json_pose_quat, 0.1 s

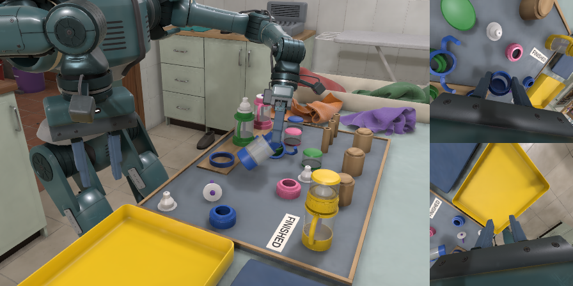R 381 -384 1015, 0 0 -100, -56 -83 0, 34. L 496 67 914, 6 -41 -91, 26 -87 41, 43. Base. Camera 755 -716 1291, -43 79 -43, 88 48 0
{"right": {"position": [0.381, -0.384, 1.015], "rotation": [0.001, -0.956, 0.295, 0.003], "gripper": 0.034}, "left": {"position": [0.496, 0.067, 0.914], "rotation": [0.213, 0.968, 0.133, 0.003], "gripper": 0.043}, "base": [0.000, 0.000, 0.000]}

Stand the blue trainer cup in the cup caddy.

{"left": {"position": [0.487, 0.065, 0.920], "rotation": [0.220, 0.973, 0.064, 0.035], "gripper": 0.035}}
